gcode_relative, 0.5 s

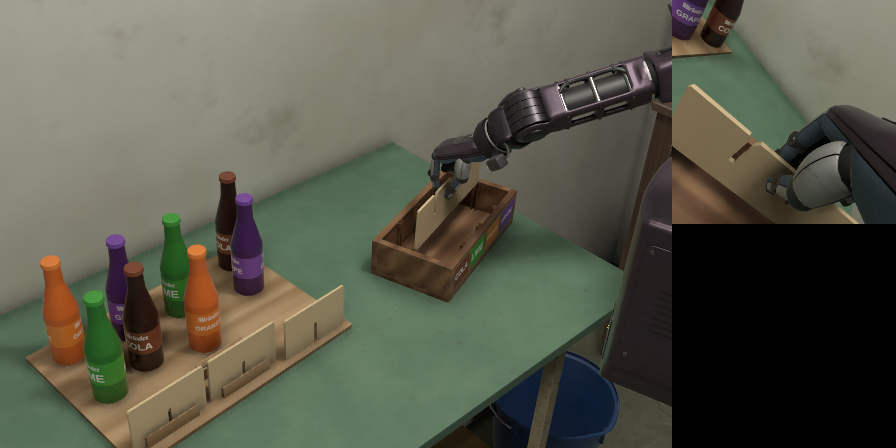R 489 -327 127, 10 1 -100, 99 3 10, 0, tips 13 35 104, 20 44 105, 6 44 105, -8 32 50, -18 33 47. Base. Camera -13 789 915, 44 -69 -58, -84 -54 1

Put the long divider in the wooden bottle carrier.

G91 G1 X0.4 Y0.1 Z-39.7
